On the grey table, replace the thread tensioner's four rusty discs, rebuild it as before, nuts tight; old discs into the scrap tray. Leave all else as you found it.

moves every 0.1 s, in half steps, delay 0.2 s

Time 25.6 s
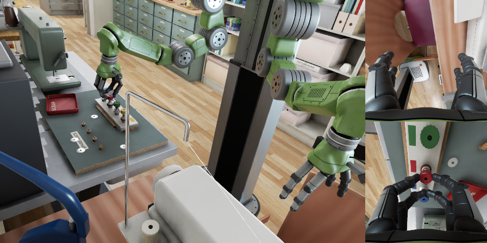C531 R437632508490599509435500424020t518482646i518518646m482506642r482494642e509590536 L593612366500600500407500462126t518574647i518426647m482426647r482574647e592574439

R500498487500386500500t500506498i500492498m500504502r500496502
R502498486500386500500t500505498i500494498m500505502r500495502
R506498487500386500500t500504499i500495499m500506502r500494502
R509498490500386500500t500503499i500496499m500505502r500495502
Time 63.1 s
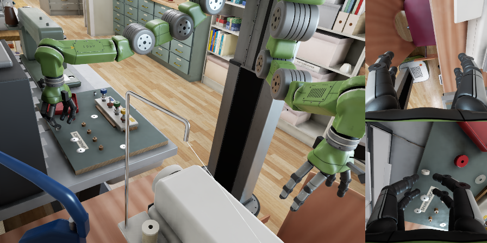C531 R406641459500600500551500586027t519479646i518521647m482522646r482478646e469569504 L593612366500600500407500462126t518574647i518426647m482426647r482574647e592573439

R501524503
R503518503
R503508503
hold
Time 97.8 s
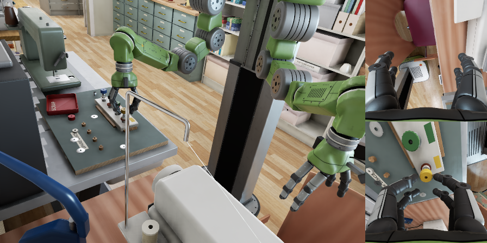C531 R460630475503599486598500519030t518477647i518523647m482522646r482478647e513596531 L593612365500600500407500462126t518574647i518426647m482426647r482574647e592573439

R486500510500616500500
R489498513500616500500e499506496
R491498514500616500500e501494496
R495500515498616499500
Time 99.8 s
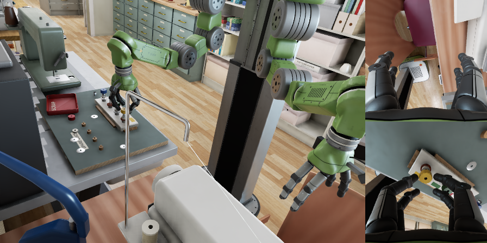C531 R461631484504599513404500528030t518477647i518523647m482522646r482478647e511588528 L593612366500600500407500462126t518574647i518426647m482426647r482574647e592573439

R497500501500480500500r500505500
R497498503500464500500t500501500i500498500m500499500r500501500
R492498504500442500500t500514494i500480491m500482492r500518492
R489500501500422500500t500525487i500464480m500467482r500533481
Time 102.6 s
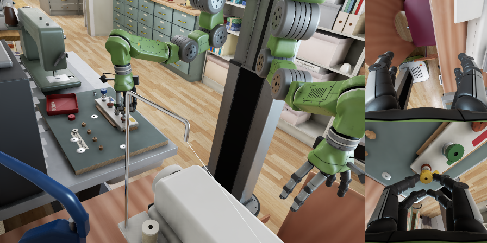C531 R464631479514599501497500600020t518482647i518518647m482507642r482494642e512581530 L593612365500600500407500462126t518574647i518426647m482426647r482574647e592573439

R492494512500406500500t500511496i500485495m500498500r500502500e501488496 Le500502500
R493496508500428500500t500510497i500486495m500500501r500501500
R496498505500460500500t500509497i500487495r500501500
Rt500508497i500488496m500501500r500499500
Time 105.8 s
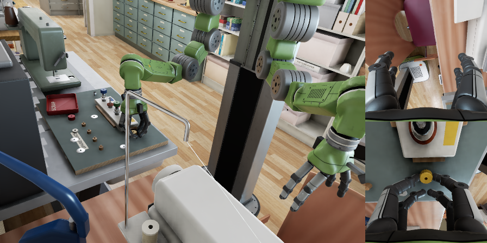C531 R474647462509599489579500561020t518482647i518518647m482507643r482494643e515601528 L593612365500600500407500462126t518574647i518426647m482426647r482574647e592574439

Rt500504499i500495498m500499499r500502499
Rt500499500i500501500m500501500r500499500
Rt500499500i500501500m500501500r500499500
Rt500498500i500501500m500502500r500498500
Rt500498500i500502500m500502500r500498500
Rt500496500i500504500m500507501r500493501
Ri500503500m500510503r500489503
Rt500499500i500501500m500510503r500488503
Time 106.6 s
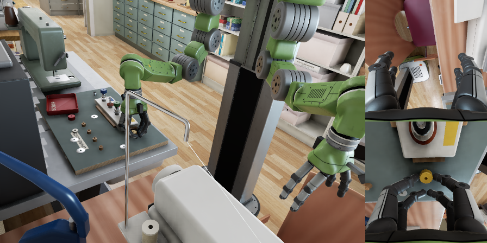C531 R474647462509599489579500561026t518479647i518521647m482510643r482492643e515601528 L593612365500600500407500462126t518574647i518426647m482426647r482574647e592574439

Rm500508503
R499498502r500494502
R499494502m500503501r500497501
R499486502499500502500
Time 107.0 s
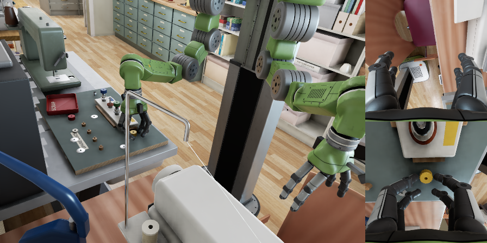C531 R474647462509599489579500561030t518477647i518523647m482521646r482479646e515601528 L593612365500600500407500462126t518574647i518426647m482426647r482574647e592574439

R501476503501500503500r500499500
R501466503m500501500
R499458504504500501500
R495454509503500503500
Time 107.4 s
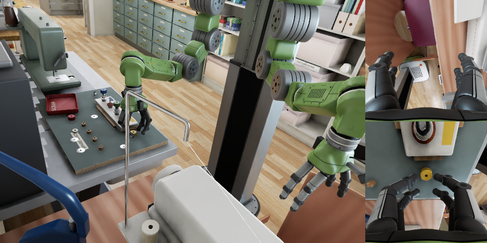C531 R473643462507599490579500561030t518477647i518523647m482522647r482478647e515600527 L593612365500600500407500462126t518574647i518426647m482426647r482574647e592574439

R484448522503500503500
R476446536505500504500
R466458546505500504500
R463476551506500502500e496468513 Le500502500
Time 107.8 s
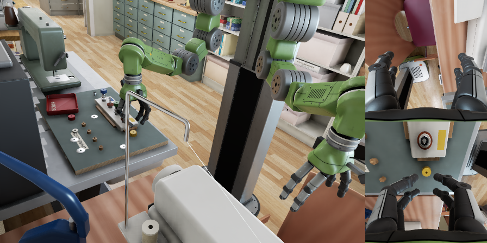C531 R470631466505600493580501561030t518477647i518523647m482523647r482477647e514593527 L593612365500600500407500462126t518574647i518426647m482426647r482574647e592574439

R466496546506500502500
R476510534505500504500
R488522519505500504500
R496528507505500504500
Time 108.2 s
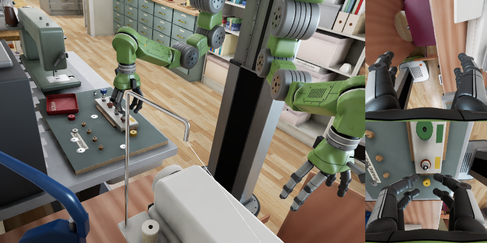C531 R464629474503600496580500561030t518477647i518523647m482523647r482477647e513589529 L593612366500600500407500462126t518574647i518426647m482426647r482574647e592574438

R499528502503500503500
R502522501503500503500
R502514501
R501508503
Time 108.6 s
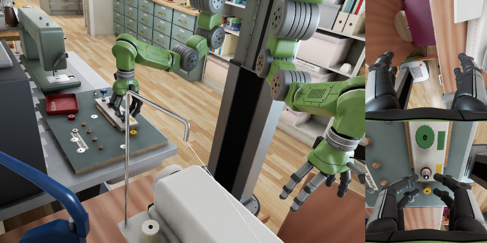C531 R462635476501600499580500561030t518477647i518523647m482523647r482477647e514591530 L593612365500600500407500462126t518574647i518426647m482426647r482574647e592574438

hold
hold
R501500503
hold
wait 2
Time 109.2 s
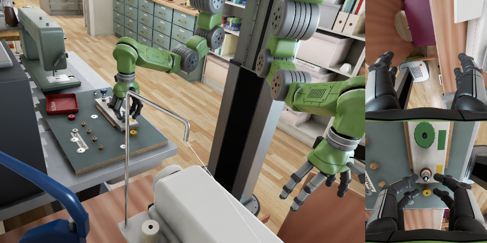C531 R463637476500600500579500561030t518477647i518523647m482523647r482477647e514593530 L593612366500600500407500462126t518574647i518426647m482426647r482574647e592574439

Rt500506500i500494500m500494500r500505500
Rt500512500i500488500m500489500r500511500
Rt500503499i500495499m500496499r500505499
R499500502t500507497i500489496m500489496r500511496
Rt500503500i500496500m500496500r500503500
Rt500502500i500497500m500498500r500502500
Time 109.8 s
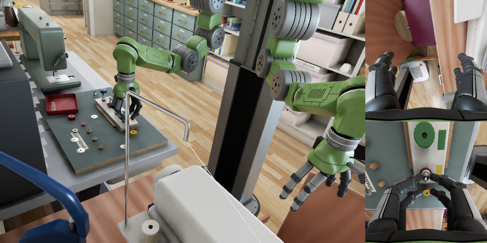C531 R463637476500600500579500561014t518485646i518515646m482516646r482485646e514593530 L593612366500600500407500462126t518574647i518426647m482426647r482574647e592574439

Rt500505498i500492497m500495498r500505498
Rt500510496i500485493m500489495r500512495
R501496503t500510496i500485493m500489495r500511495
R501490503t500511496i500485494m500491497r500509497
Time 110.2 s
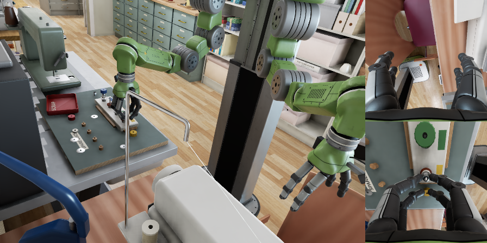C531 R462637476500600500579500561010t518487646i518513646m482509644r482491644e514593530 L593612366500600500407500462126t518574647i518426647m482426647r482574647e592574439

R501480503499500502500
R499470502
R499466502500500500500i500485494
R499462502
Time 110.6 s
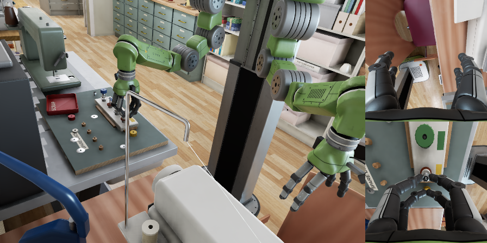C531 R463633476500600500580501561008t518488646i518512646m482506644r482494644e514591530 L593612366500600500407500462126t518574647i518426647m482426647r482574647e592574439

R497468491
R491478468
R484496446
R479520428
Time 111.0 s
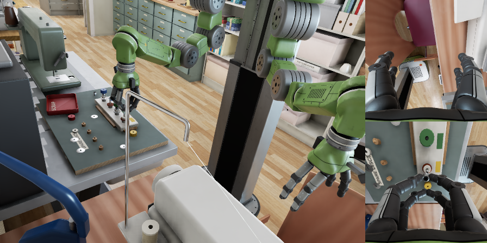C531 R462627474500600500580500561008t518488646i518512646m482506644r482494644e513587528 L593612366500600500407500462126t518574647i518426647m482426647r482574647e592574439

R479542428
R483560442
R490566465
R497560484
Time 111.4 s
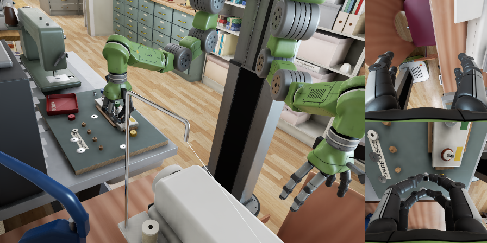C531 R458633459500600501579499561008t518488646i518512646m482506644r482494644e506587518 L593612365500600500407500462126t518574647i518426647m482426647r482574647e592574439

R499548496
R500534500
R499522502
R499514502
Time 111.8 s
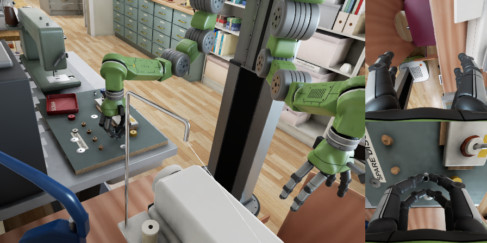C531 R457646455500600500579500561008t518488646i518512646m482506644r482494644e504593514 L593612366500600500407500462126t518574647i518426647m482426647r482574647e592574439

hold
R501502504
hold
hold
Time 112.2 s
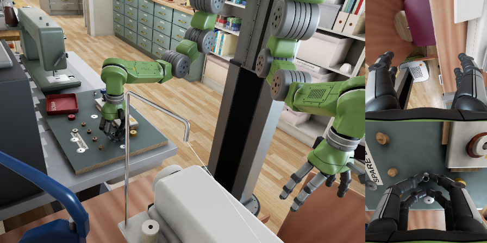C531 R456648455500600500579500561008t518488646i518512646m482506644r482494644e505594515 L593612365500600500407500462126t518574647i518426647m482426647r482574647e592574439

hold
Rt500505498i500492497m500496498r500504498
Rt500499500i500499500m500499500r500501500
Ri500501500m500501500r500499500
Rt500499500i500502500m500502500r500498500
Rt500499500i500502500m500502500r500498500
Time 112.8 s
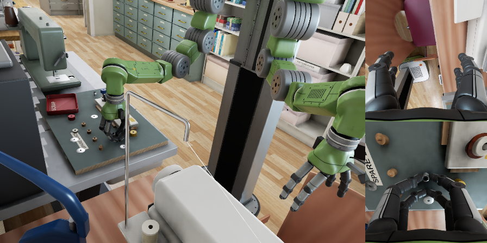C531 R457648455500600500580500561010t518487646i518512646m482506644r482494644e505594515 L593612365500600500407500462126t518574647i518426647m482426647r482574647e592574439

Rt500497500i500502500m500503500r500497500
Rt500494500i500506500m500509501r500491501
Rm500510502r500490502
Rm500509502r500491502
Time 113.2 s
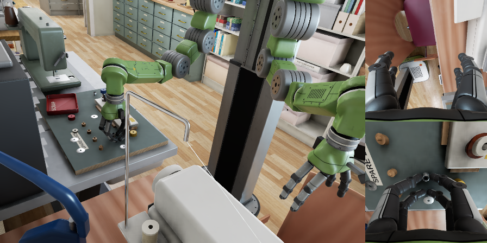C531 R457648455500600500580500561014t518484646i518515646m482509644r482491644e505594515 L593612365500600500407500462126t518574647i518426647m482426647r482574647e592574439

hold
R499496502i500501500m500503501r500497501
R499490502
R501482503
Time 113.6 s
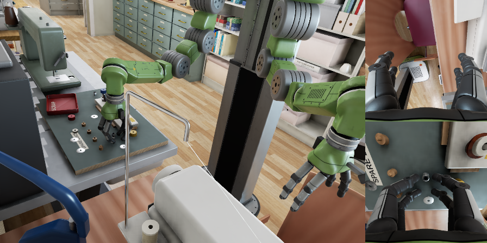C531 R457648455500600500580500561025t518479647i518520646m482519646r482481646e505594515 L593612365500600500407500462126t518574647i518426647m482426647r482574647e592574439

R501474503m500501500r500499500
R501464504
R503454509
R507446523
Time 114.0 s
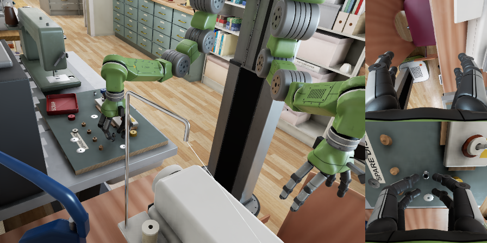C531 R456644455500600500580500561025t518479647i518520646m482520647r482480646e505593515 L593612365500600500407500462126t518574647i518426647m482426647r482574647e592574439

R513440544
R518448562
R521466572
R520486569
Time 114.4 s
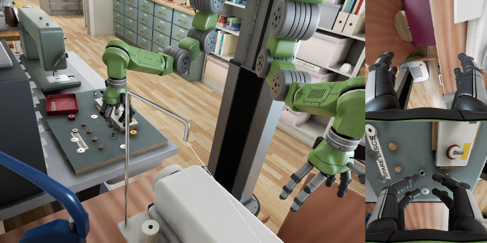C531 R458633460500600499580501561025t518479647i518520646m482521646r482479646e506589518 L593612365500600500407500462126t518574647i518426647m482426647r482574647e592574439

R515504557
R509518539
R503530518
R501534504
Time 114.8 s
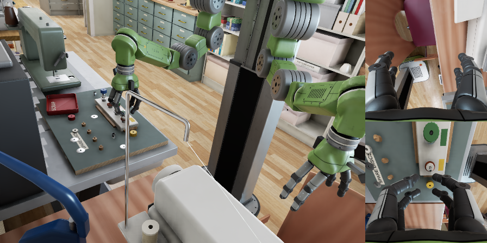C531 R462629474499600499580501561025t518479647i518520646m482521646r482479646e513589528 L593612366500600500407500462126t518574647i518426647m482426647r482574647e592574439

R501530503
R501524503
R501520503
R501516503
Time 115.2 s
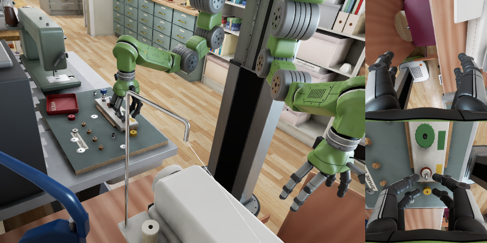C531 R462636476500600500579500561025t518479647i518520646m482521646r482479646e514593530 L593612365500600500407500462126t518574647i518426647m482426647r482574647e592574438

R499510502
hold
R501500503
hold
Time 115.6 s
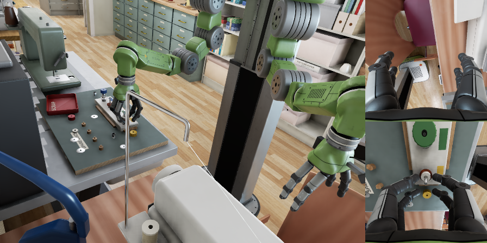C531 R462640476500600500579500561025t518479646i518520646m482521646r482479646e514595530 L593612366500600500407500462126t518574647i518426647m482426647r482574647e592574439

hold
hold
Rt500505500i500496500m500495500r500505500
R499500502
Rt500505500i500496500m500495500
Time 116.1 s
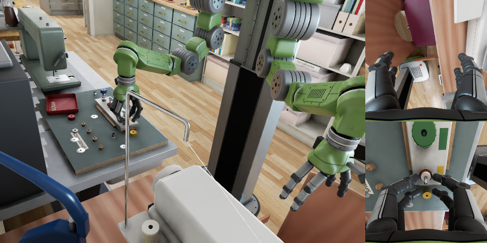C531 R463640476500600500580500561025t518480646i518520646m482521646r482479646e514595530 L593612366500600500407500462126t518574647i518426647m482426647r482574647e592574439

Rt500501500i500499500m500498500
Rt500504498i500493498m500494498r500506498
Rt500505498i500491497m500493497r500507497
R501498503t500506498i500490497m500493497r500507497
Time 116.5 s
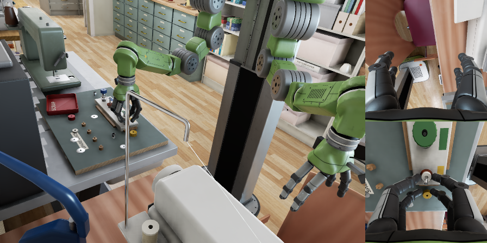C531 R462640476500600500580500561020t518483647i518519647m482516647r482484646e514595530 L593612366500600500407500462126t518574647i518426647m482426647r482574647e592574439

R501492503t500507498i500490497m500495498r500505498
R499484502t500508498i500490497m500496499r500505499
R499476502t500509497i500488496m500495499r500505499
R501472504t500509497i500487496m500495499r500505499
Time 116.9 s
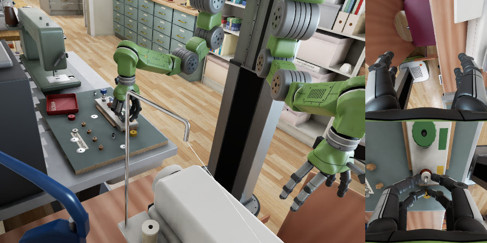C531 R463639476500600500579500561016t518484646i518516646m482509643r482491643e514595530 L593612365500600500407500462126t518574647i518426647m482426647r482574647e592574438

R501468503t500506498i500491497m500500501r500499500
R499466502m500501500r500499500
R499468502
R508472494
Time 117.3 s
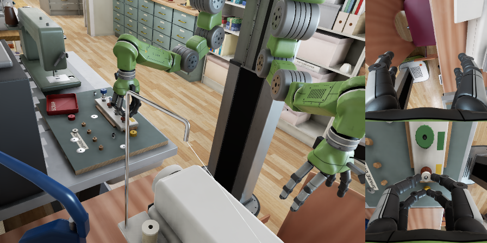C531 R463633476500600500579500561016t518485647i518516646m482507644r482493644e514592530 L593612365500600500407500462126t518574647i518426647m482426647r482574647e592574439

R519478481
R531494464
R539514450
R541532450
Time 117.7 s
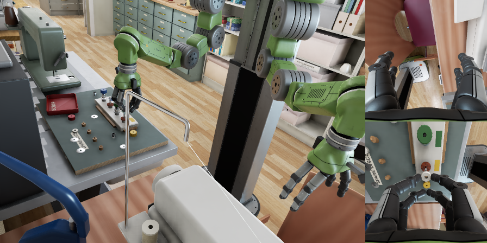C531 R465627472500600500579500561016t518485647i518516646m482508644r482492644e514588527 L593612366500600500407500462126t518574647i518426647m482426647r482574647e592574439

R534548460
R523554476t500508497i500490496m500498499r500502499
R512550489t500509497i500488496m500496499r500504499
R505540497t500510496i500486495m500494498r500506498
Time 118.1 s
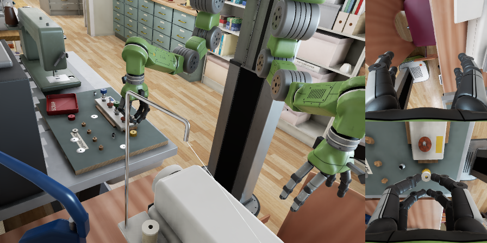C531 R472634463500600501579500561016t518485647i518516646m482508644r482492644e515593524 L593612365500600500407500462126t518574647i518426647m482426647r482574647e592574439

R501530503t500509497i500488496m500497499r500503499
R499520502t500506497i500492497m500501500r500499500
R499512502
R499506502t500506498
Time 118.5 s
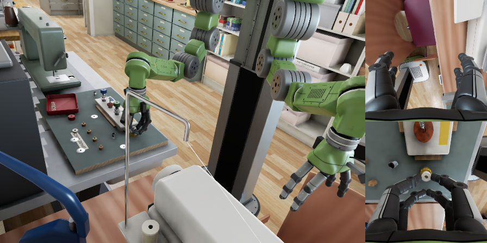C531 R474643461500600500580500561016t518485647i518516646m482506644r482494643e516597524 L593612366500600500407500462126t518574647i518426647m482426647r482574647e592574439

Ri500491497
hold
hold
hold
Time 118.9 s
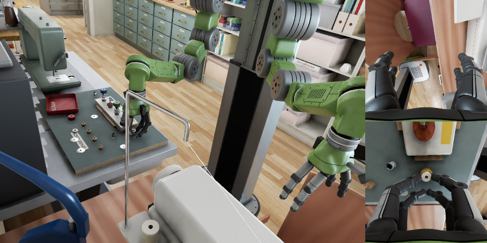C531 R474645461500600500580500561016t518485647i518517646m482508644r482492644e516598524 L593612365500600500407500462126t518574647i518426647m482426647r482574647e592574439

R501500503
hold
R501502503
hold
Ri500490497m500499500r500501500
Rt500508497i500488496m500497499r500503499
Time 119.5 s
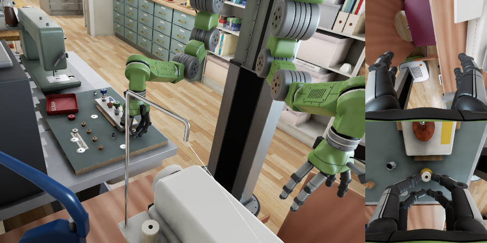C531 R474645461500600500580500561016t518485647i518517646m482508644r482492644e516598524 L593612365500600500407500462126t518574647i518426647m482426647r482574647e592574439

Rt500510496i500487495m500495498r500505498
Rt500505498i500493498m500498499r500502499
Rt500499500i500500501m500501500r500499500
Ri500501500m500502500r500498500
Rt500498500i500502500m500503500r500497500
Rt500498500i500502499m500503500r500497500
Rt500497500i500503500m500504501r500496501
Rt500496500i500505500m500504501r500496501
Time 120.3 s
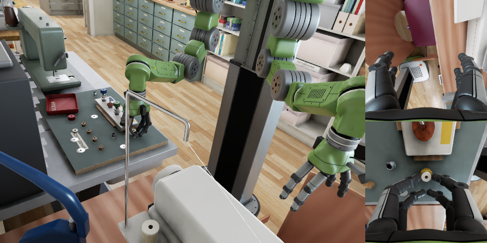C531 R474646461500600500579500561020t518483647i518519647m482509643r482491643e516598524 L593612365500600500407500462126t518574647i518426647m482426647r482574647e592574439

Ri500504500
Ri500501500m500505501r500495501
Ri500498500m500506502r500494502
R499496502i500498500m500506502r500494502
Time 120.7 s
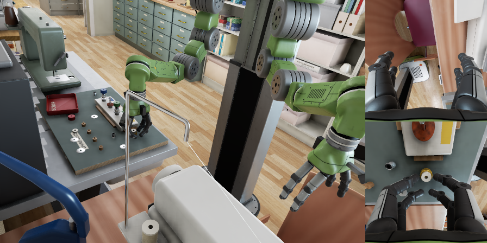C531 R474646461500600500580500561028t518479647i518523646m482513644r482487644e516599524 L593612365500600500407500462126t518574647i518426647m482426647r482574647e592574439

R499490502m500505501r500495501
R499486502r500497501
R501482503
R501482503
